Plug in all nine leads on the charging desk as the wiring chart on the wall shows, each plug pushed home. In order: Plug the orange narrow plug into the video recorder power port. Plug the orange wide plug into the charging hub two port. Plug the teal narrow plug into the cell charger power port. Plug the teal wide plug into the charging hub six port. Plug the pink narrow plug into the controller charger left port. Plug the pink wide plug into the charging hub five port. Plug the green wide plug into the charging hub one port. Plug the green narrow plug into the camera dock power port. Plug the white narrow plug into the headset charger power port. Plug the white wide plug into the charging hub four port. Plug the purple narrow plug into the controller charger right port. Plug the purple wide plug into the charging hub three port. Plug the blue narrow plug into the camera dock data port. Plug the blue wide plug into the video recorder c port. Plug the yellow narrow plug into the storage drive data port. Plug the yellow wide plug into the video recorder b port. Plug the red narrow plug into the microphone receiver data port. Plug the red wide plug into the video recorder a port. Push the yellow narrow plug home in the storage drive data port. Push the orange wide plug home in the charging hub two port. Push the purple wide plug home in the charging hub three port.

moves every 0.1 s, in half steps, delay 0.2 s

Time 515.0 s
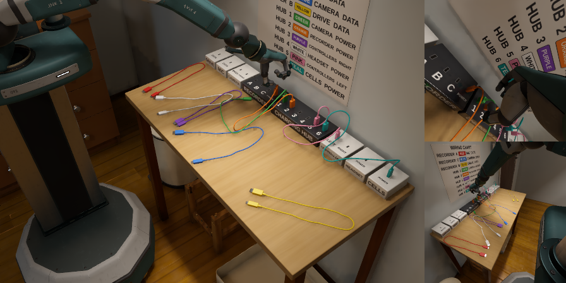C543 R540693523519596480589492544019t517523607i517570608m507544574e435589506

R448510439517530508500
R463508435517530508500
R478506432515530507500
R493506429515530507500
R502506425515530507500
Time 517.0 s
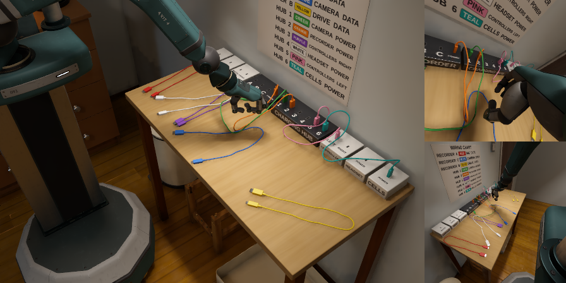C543 R514702499501600507600500491011t518529606i518564608m507544574e432578495

R442544577498482502500t500502499i501495498m500500498
R454556562500486502500t500499500i500499500m500499500
R467564548500490500500t500503500i500498500m500500499
R481558529500494500500t500500501i499503501m500500501
R493544515
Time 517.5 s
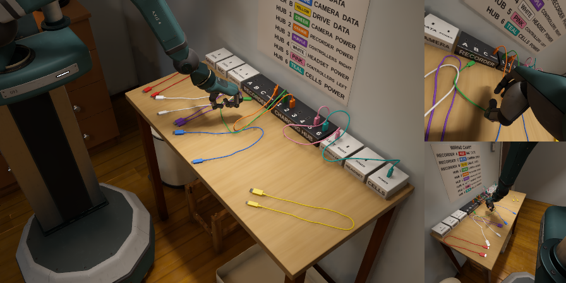C543 R500714517500600505600500506008t517530606i518561607m507543573e433584505

R497530505
R500520502
hold
hold
R500504500t500505500i500496500
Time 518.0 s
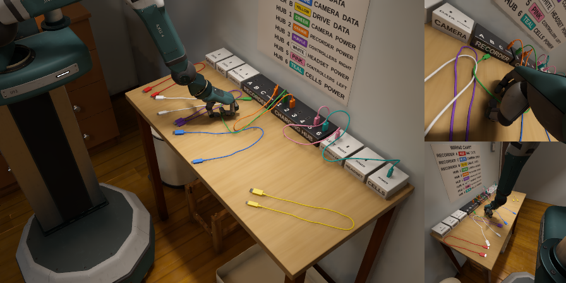C543 R498723520500600505600500508008t517530606i518563607m507544574e435590506

R500506500
R498506500i500496500
Ri500496501
Ri500496501
Rt500501501i500496501
Rt500502500i500496500
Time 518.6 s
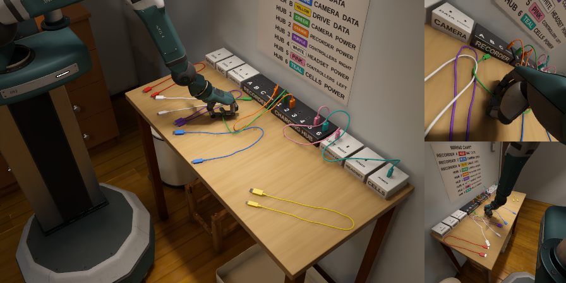C543 R498723520500600505600500508001t517535606i518559607m507544574e436590506

Rt500503500i500496500
Ri500496500
Rt500503500i500496500
Ri500496500
Rt500504500
Ri500501500
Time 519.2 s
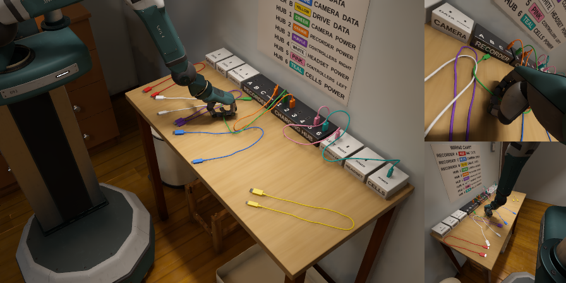C543 R498723520500600505600500508000t517539606i519553608m507544574e436590506

Rt501500500i500500501
Rt501502499i501497499m500500499
Rt501503498i501495498m500500497
Rt501505497i501494497
R498498500m500500497
R498490500m500500497
R500482500m500500497
R500476500m500500497
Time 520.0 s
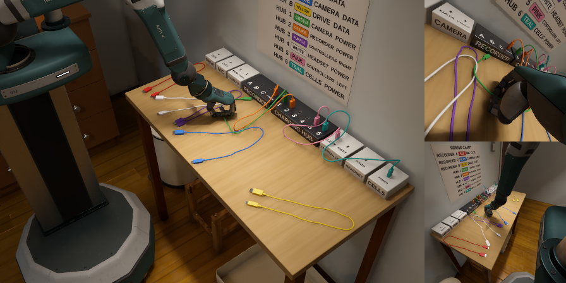C543 R498722520500600505600500508000t518539606i519552607m507544570e435589506

R500472500m500500497
R500470500m500500497
R500480500m500500497
Rm500500497
Rm500501498
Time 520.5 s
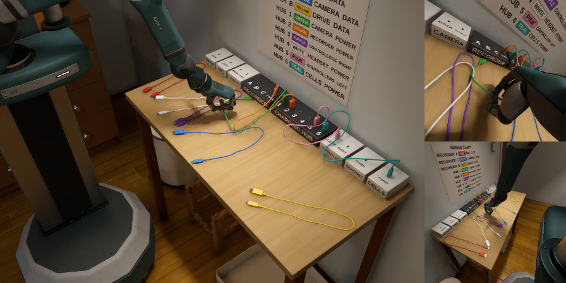C543 R498716520500600505600500508000t518539606i519552607m507544565e433584506

Rm500501498
hold
R494494499
R484480490
R471466481500502500500
R466460478500504500500
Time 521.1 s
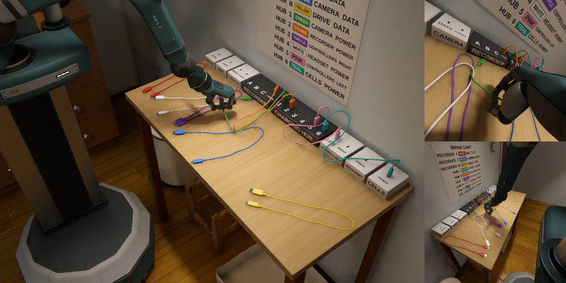C543 R497715520500600505600500508000t518539606i519552607m507545563e432581506

R468458479
R471456481500504502500
R473454484
R477452485500502500500
R480450487500502500500
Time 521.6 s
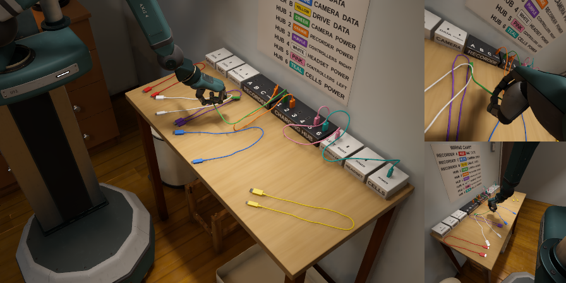C543 R489704515500600505600500505000t518539606i519552607m507545562e426569503

R482450488
R484448488500502502500
R486446491
R488446491500502500500
R488448491500502500500
